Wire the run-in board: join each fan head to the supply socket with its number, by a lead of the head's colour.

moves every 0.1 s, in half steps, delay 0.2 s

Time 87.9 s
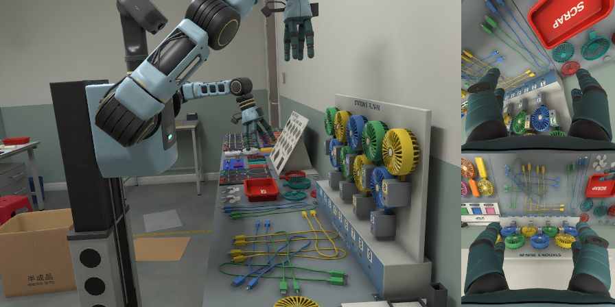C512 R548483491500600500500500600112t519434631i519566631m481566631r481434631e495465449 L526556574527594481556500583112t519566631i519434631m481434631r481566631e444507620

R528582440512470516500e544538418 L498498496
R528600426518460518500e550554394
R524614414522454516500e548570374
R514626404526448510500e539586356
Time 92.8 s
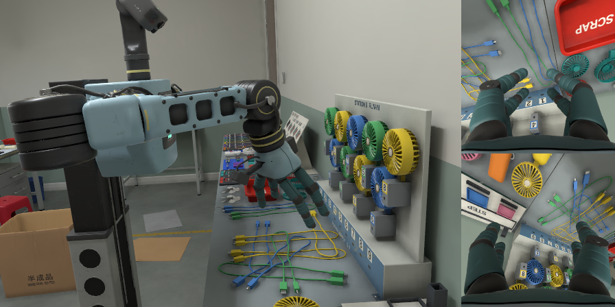C512 R527556412527594519443500582112t519434631i519566631m481566631r481434631e444507365 L538574556507600497530500595025t519520631i519478632m481478632r481522631e478523612

L524542458504480516500t500499499i500502499m500502499r500498499
L524542458504480516500t500501500i500501500m500501500r500499500
L524540458502482516500
L524540460502482516500t500501501
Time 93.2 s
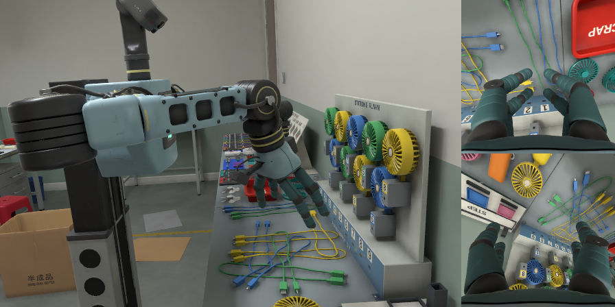C512 R527556412527594519443500582112t519434631i519566631m481566631r481434631e444507365 L542581550497600501519500598017t519516631i519483630m481483630r481517630e487528604

L524542460502482516500
L524542460502480516500
L526544464502482514500
L530548468500484512500
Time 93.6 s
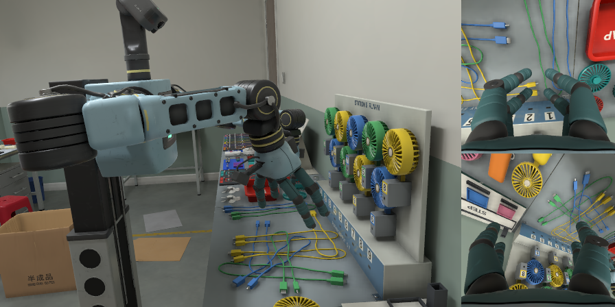C512 R527556412527594519443500582112t519434631i519566631m481566631r481434631e444507365 L545587543488599501510500600019t519518631i519483631m481483631r481517631e495532596

L534554478500488508500
L536556486
L532550492
L524538498
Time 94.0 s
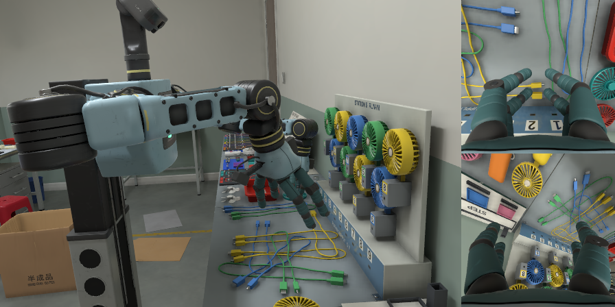C512 R527556411527594519443500582112t519434631i519566631m481566631r481434631e444507365 L550595539480598500501500600019t519518632i519483631m481483631r481517631e500535586

L516524500
L508512502
hold
hold
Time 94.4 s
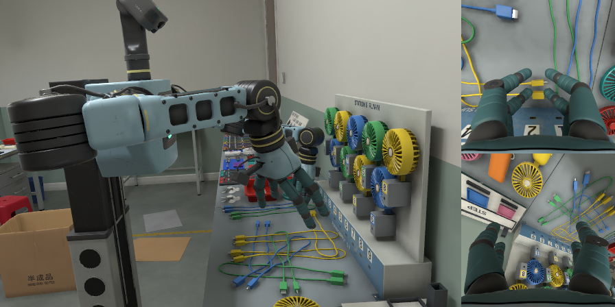C512 R527556411527594519443500582112t519434631i519566631m481566631r481434631e444507365 L554601538480598500500500600019t519518632i519483631m481483631r481517631e502537581

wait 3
L498500504
hold
L498500504
hold
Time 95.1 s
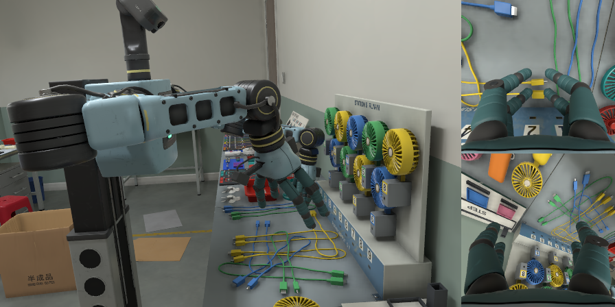C512 R527556411527594519443500582112t519434631i519566631m481566631r481434631e444507365 L555601538481598500500500600019t519518632i519483631m481483631r481517631e502537580

hold
L504506512
L510514520
L512522524
L510526520
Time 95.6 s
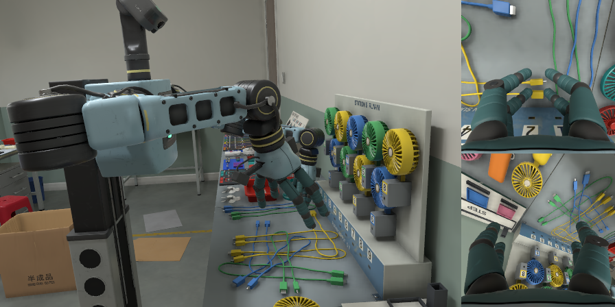C512 R527556411527594519443500582112t519434631i519566631m481566631r481434631e444507365 L555602539481598500500500600019t519518632i519483631m481483631r481517631e502537581

L506528514
L502528506e504504494
Re504500502 L498526502
L496520502
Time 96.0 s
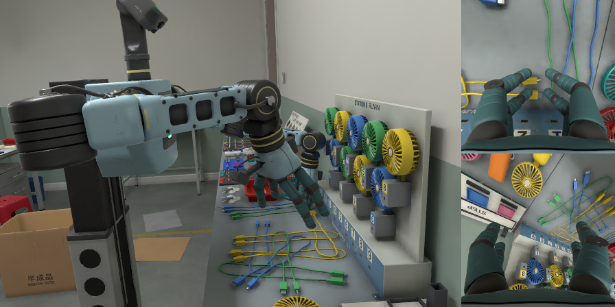C512 R527556412527594519443500582112t519434631i519566631m481566631r481434631e444507365 L557606542480598500500500600019t519518632i519483631m481483631r481517631e502538580

L490512502
L480506500
L466502500
L454500500
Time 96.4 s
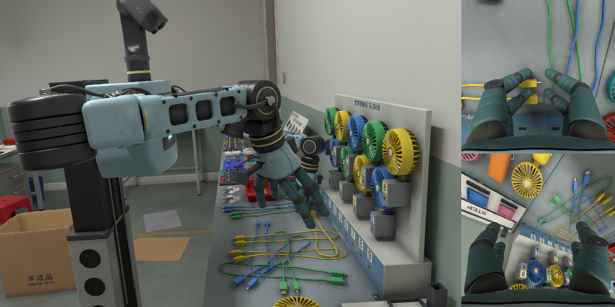C512 R527556411527594519443500582112t519434631i519566631m481566631r481434631e444507365 L557609542481598500500500600019t519518632i519483631m481483631r481517631e503539579

L444498500
L440498498
L440498498
R498498502 L440500498
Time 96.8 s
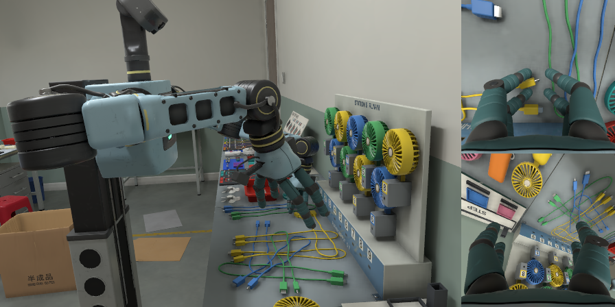C512 R527556411527594519443500582112t519434631i519566631m481566631r481434631e444507365 L550609541481598500500500600019t519518632i519483631m481483631r481517631e500539584

L448500498
L460498500
L476490500
L488480498
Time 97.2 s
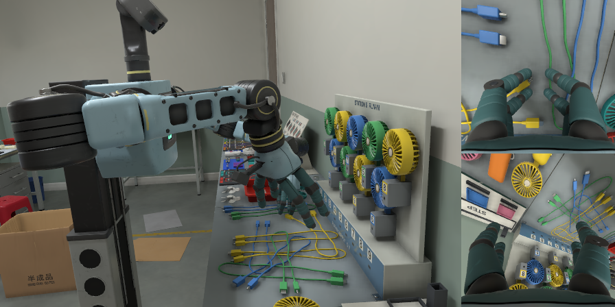C512 R527556412527594519443500582112t519434631i519566631m481566631r481434631e444507365 L541609541481598500500500600019t519518632i519483631m481483631r481517631e495540590

L488464492
L482454484
L482460484
L486474490
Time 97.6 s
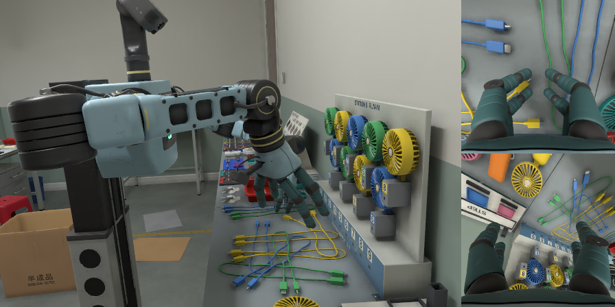C512 R527556412527594519443500582112t519434631i519566631m481566631r481434631e444507365 L539606540481598500500500600019t519518632i519483631m481483631r481517631e494540592

hold
hold
hold
hold
